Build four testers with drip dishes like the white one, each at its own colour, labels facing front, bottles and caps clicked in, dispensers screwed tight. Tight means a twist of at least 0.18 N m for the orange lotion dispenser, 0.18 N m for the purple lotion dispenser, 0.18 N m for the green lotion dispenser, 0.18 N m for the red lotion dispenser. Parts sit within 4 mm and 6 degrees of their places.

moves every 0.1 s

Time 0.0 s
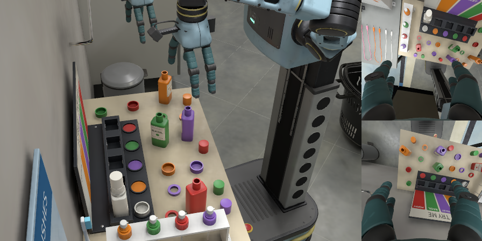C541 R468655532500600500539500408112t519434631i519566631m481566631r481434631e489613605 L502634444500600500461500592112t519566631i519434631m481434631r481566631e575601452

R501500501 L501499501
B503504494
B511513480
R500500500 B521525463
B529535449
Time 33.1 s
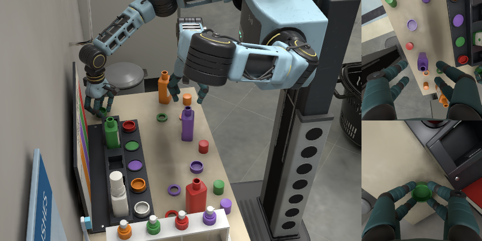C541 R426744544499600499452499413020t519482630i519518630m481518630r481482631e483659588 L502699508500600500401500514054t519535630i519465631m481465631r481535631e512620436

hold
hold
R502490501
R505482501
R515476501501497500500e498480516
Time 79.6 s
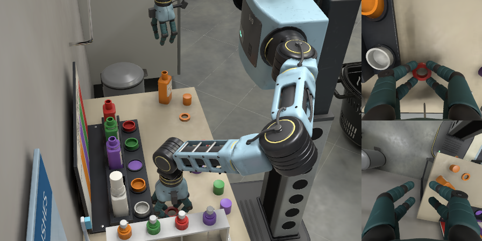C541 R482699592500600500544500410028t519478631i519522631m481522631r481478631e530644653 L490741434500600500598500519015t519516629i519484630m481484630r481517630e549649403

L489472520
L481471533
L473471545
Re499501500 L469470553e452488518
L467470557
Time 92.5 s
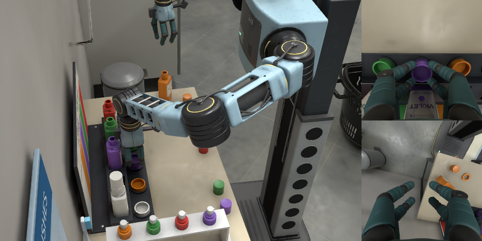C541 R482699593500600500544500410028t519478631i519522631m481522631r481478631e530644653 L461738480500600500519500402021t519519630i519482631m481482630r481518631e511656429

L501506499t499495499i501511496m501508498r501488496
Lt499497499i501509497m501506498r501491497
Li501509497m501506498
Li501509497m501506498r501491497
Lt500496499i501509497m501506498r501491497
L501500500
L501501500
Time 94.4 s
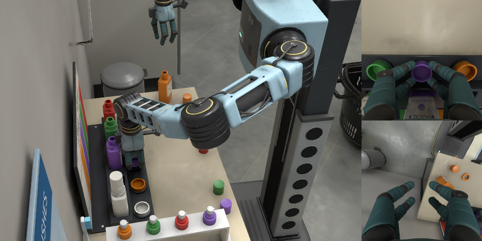C541 R482699593500600500544500410028t519478631i519522631m481522631r481478631e530644653 L461742480500600500518500402023t519519630i519481631m481481630r481518631e511657430

L501497500t500505500i500496500m500496500r500504500
L501492499r500504500
L502485499
L504478496i500497500m500498500r500503500
L507474492t500500501i500499500m500499501r500500501
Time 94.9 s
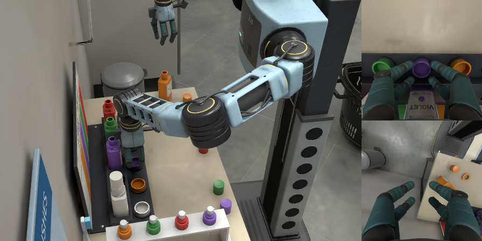C541 R482699593500600500544500410028t519478631i519522631m481522631r481478631e530644653 L461737480500600500518500402032t519524630i519477631m481477630r481523631e511655428

L516471479t500498500i500505499m500504499r500494499
L525469467t500498500i500502500m500501500r500499500
L532469453t500497499i500504499m500505499r500495498
L534469445t500501501i500499501m500499501r500501501
L532469439t500498500i500504499m500504499r500496499
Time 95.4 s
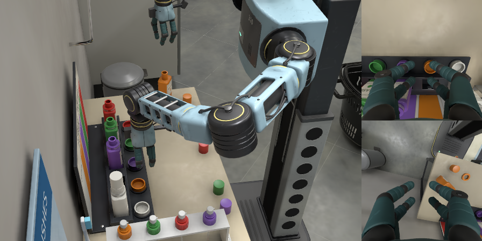C541 R482699593500600500544500410028t519478631i519522631m481522631r481478631e530644653 L472723464499600500518500402027t519522630i519479630m481480630r481519630e526649413

L528469437t500494498i500510497m500509497r500491497
L523470436t500499500i500499500m500498500r500503500e553491478
L518471435r500505501e548493485
L513474433i500494502m500494502e541495490
L508476432e533498493
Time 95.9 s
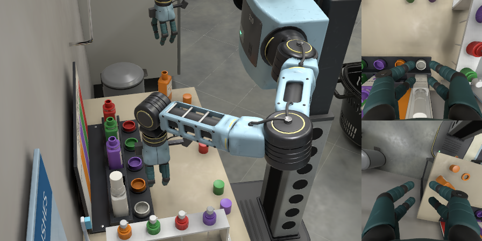C541 R482699593500600500544500410028t519478631i519522631m481522631r481478631e530644653 L481710435499600501518501402026t519521631i519479630m481479630r481520630e550645403

L503479432e523499496
L499482435e513499498
L497487446e505499499
L497492460e500499501
L498500477e498499500
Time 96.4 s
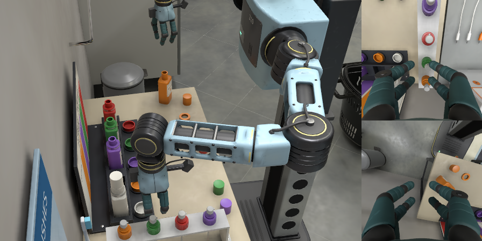C541 R482699592500600500544500410028t519478631i519522631m481522631r481478631e530644653 L480703409500600501518501402027t519521631i519478631m481478631r481521631e557645402

L499507489
L500509497
L500508499
L501504500
hold
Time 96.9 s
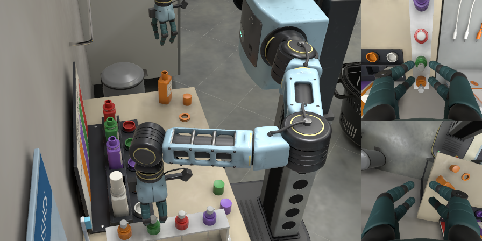C541 R482699592500600500544500410028t519478631i519522631m481522631r481478631e530644653 L480706406500600500518500402027t519521631i519478631m481478631r481521631e556645402

L501500501
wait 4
L501499501
hold
hold
hold
L501505501
L501512501
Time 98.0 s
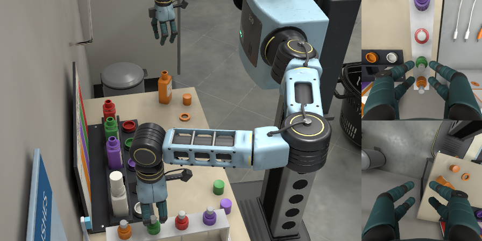C541 R482699592500600500544500410028t519478631i519522631m481522631r481478631e530644653 L480707406500600500518500402027t519521631i519478631m481478631r481521631e556645402

L501524501
L501532501
L501529501t500497499i500505499m500505499r500495499
L502521501t500496500i500504500m500504500r500496500
L502511501i500504500m500504500
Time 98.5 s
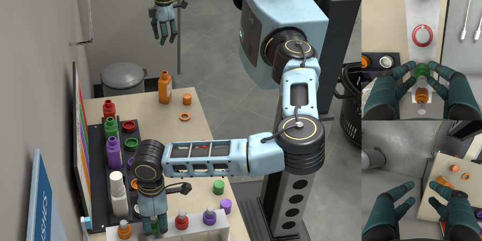C541 R482699592500600500544500410028t519478631i519522631m481522631r481478631e530644653 L480718407500600500519500402022t519519630i519481630m481481630r481519630e555647402

Lt500497501i500504501m500504501r500497501
Lt500496500i500504500m500504500r500496500
Lt500496500i500504500m500504500r500496500
Lt500495500i500505500m500505500r500495500
L501500500t500496500i500505500r500496500
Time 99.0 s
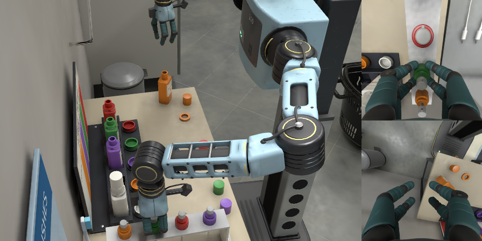C541 R482699592500600500544500410028t519478631i519522631m481522631r481478631e530644653 L480719407500600500518500402012t519514631i519486631m481486631r481514631e555647402

Lt500499500i500501500m500501500r500499500
L501499500t500496498i500507497m500507497r500493497
L501494501t500492496i500513494m500513494r500487494
L501487501t500490496i500516493m500516493r500484493
L501476501
L501466500i500513494r500486494
